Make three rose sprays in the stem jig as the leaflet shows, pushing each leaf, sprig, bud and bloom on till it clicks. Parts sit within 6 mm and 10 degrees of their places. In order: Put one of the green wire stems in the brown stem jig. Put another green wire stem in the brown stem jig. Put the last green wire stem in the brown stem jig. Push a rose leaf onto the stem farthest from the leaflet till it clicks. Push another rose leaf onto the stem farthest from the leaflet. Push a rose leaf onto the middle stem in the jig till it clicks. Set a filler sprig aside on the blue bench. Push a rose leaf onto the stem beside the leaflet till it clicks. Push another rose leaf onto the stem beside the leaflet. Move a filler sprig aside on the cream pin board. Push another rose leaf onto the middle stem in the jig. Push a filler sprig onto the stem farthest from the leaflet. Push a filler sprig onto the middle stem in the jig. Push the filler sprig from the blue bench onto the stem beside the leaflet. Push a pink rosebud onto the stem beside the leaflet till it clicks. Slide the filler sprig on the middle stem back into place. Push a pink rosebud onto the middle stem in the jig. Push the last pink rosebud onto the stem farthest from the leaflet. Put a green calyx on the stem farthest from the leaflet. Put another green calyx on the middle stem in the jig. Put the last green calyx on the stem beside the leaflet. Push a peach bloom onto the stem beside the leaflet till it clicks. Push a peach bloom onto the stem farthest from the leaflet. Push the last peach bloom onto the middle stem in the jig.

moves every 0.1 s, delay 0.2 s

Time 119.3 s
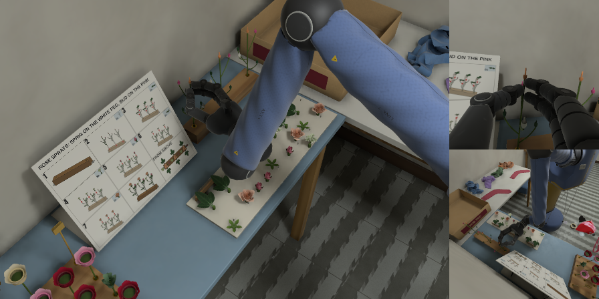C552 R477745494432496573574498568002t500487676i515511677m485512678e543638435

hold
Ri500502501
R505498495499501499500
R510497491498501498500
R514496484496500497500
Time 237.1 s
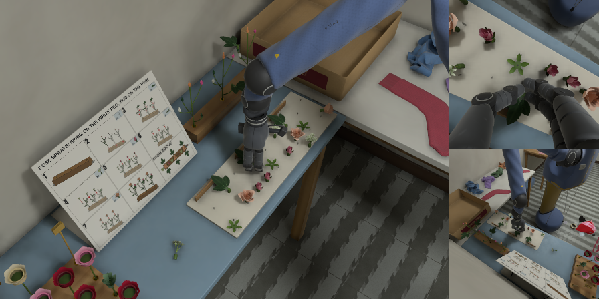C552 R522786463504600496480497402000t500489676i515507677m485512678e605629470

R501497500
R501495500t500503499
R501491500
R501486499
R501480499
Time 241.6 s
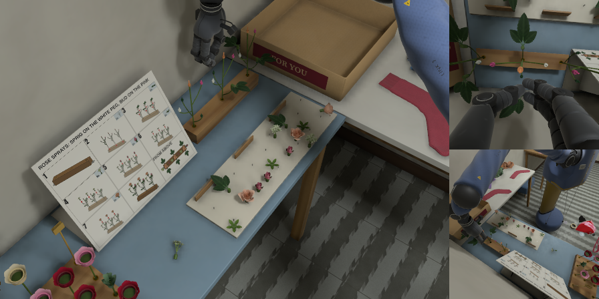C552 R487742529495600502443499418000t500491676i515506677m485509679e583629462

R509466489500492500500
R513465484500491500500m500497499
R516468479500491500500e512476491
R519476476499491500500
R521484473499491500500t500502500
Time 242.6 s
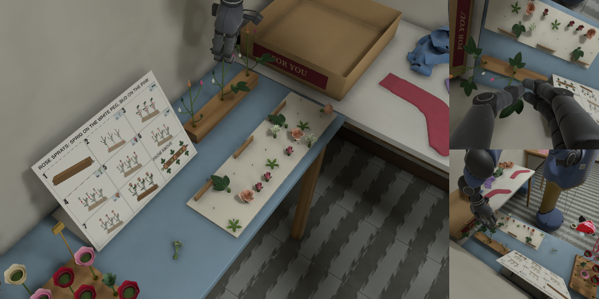C552 R504727507494600501471499404000t500491677i515506677m485510679e606607457

R521519473500492500500
R520522474500491500500
R519524475499491500500
R518526475499490500500e507505506
R519527477499490500500
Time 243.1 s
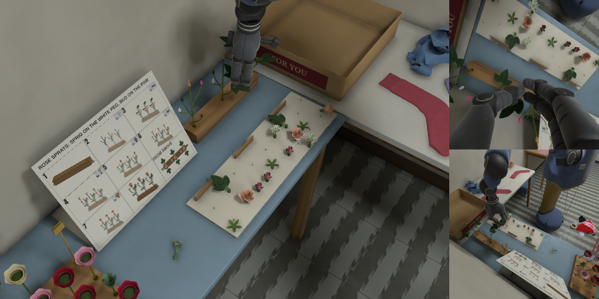C552 R513738495494600500485499401000t500491676i515507677m485510679e618607460

R517527478500490500500
R516528479500491500500
R516529480500492500500
R516530480499491500500
R515530481499491500500
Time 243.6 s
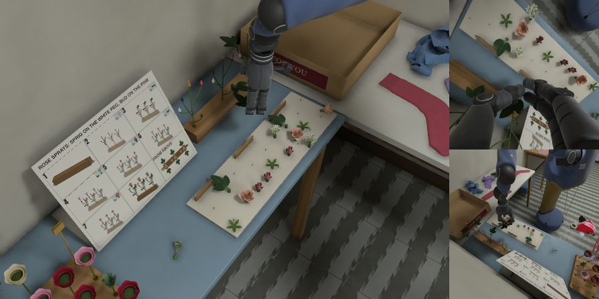C552 R522755483494600499504499400000t500491676i515507677m485510679e621609462

R514531483500491500500
R513532484500491500500
R511532485500491500500
R510531488500492500500
R508528490500493500500
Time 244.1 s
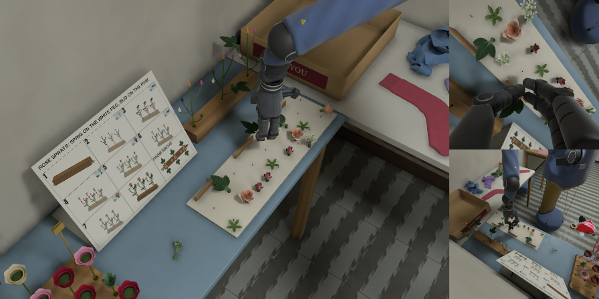C552 R528771475495600498519499402000t500491676i515507677m485510679e619614466

R507521493
R504514497500498501500
R502509498
R502508499
R501505499
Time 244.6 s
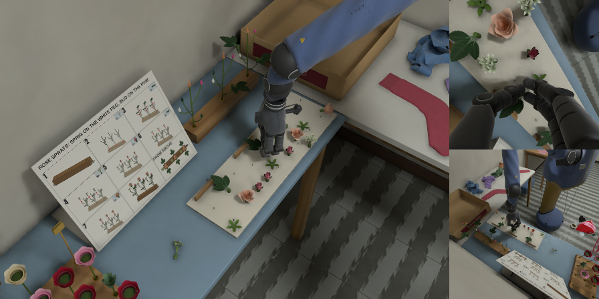C552 R531782473495600497526499403000t500491676i515507677m485510679e617619468

R501503500
hold
hold
R501498499
hold
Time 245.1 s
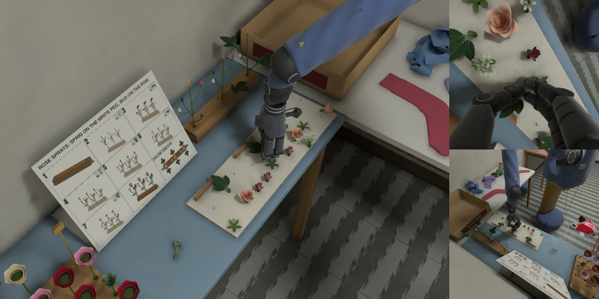C552 R531784473495600497526499403000t500491676i515507677m485510679e616621469

hold
R499498500
R497498501
R496498502
R494498502
R493498502
R493498502
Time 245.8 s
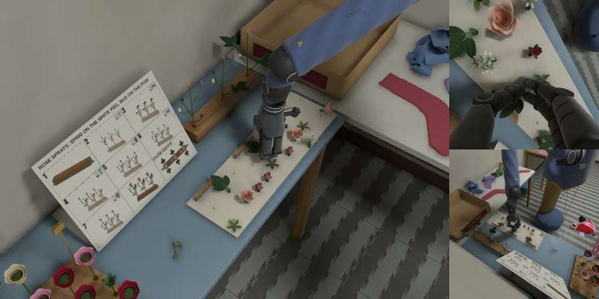C552 R529784473495600497526499403000t500491676i515507677m485510679e615622469

R494499502
R496500502
R498502501
R500502499
R501501499
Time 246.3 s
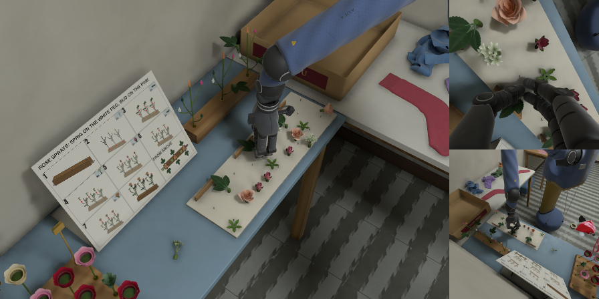C552 R525784475495600497526499403000t500491676i515507677m485510679e613623470

R502500499
hold
hold
hold
Rt500501499m500498499
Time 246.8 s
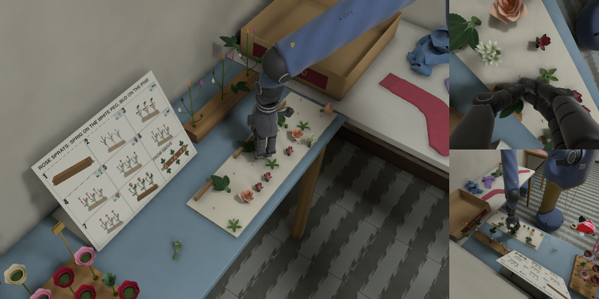C552 R525786474495600497526499403000t500491676i515507677m485510679e612624470

Rt500499500m500499500
Rt500498500i500502500m500502500
Rt500497500i500503500m500503500
Rt500496500i500505500m500504500
Rt500493500i500509501m500508500
Rt500493500i500509501
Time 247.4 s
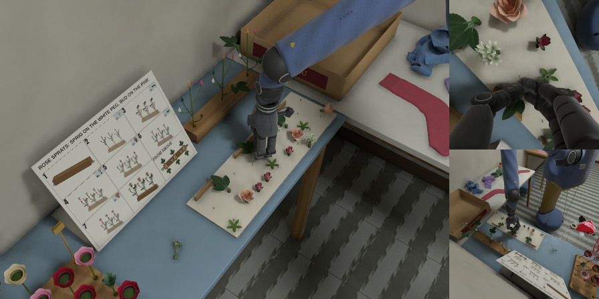C552 R525786474495600497526499403001t500487676i515509677m485512679e612624470

hold
hold
Rm500500499
Ri500501500
hold
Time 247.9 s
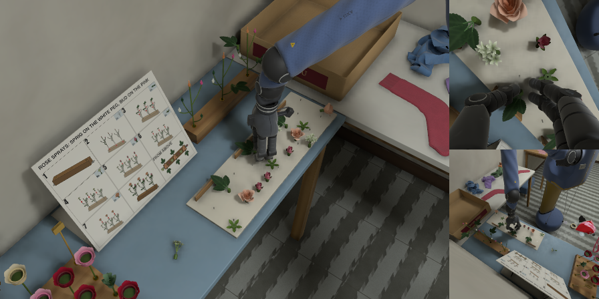C552 R525786474495600497526499403015t500480676i515518678m485518678e612624470

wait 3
R502497499
R503495498
R504493497
R504489497
R504485497
R503482497
R503480498
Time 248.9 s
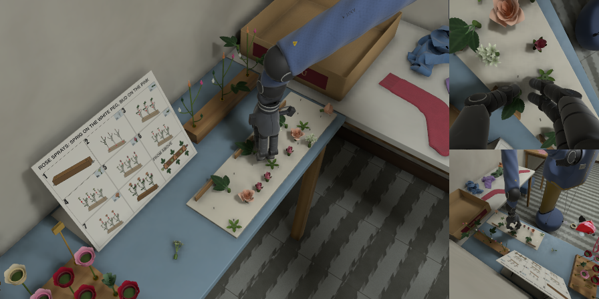C552 R527783474494600497526499403015t500480676i515518678m485518678e615621469

R503482498
R503487498
R502491499
hold
hold
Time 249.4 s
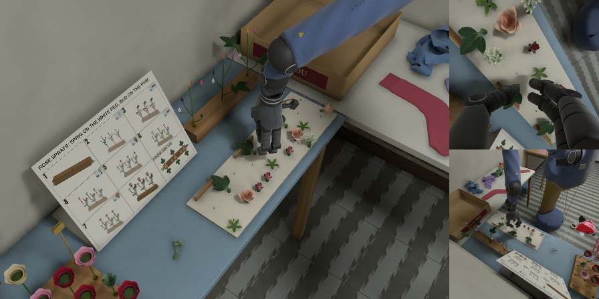C552 R528775473494600497526499403015t500480676i515518678m485518678e618616467

hold
hold
hold
R501498499500494499500t500501500i500499500
R501498499500488499500t500502499i500498499m500499499
R500499499500479499500t500501500i500499500m500499500
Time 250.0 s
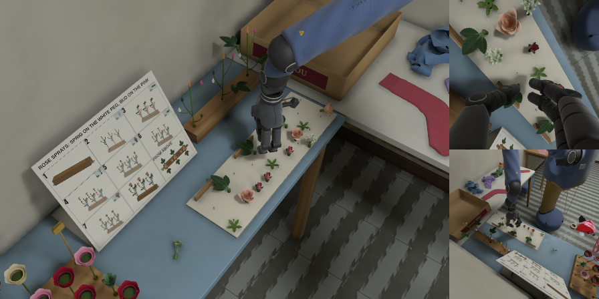C552 R528774473495600497527499404015t500480676i515518678m485518678e617616466

R500499500499472498500t500502500i500498500m500499500
R499499500499467497500t500501500i500499500
R499498500500466497500t500501500i500498500m500499500
R499498500501466498500i500499500m500500501
R500498499501467498500t500502500i500498500m500499500
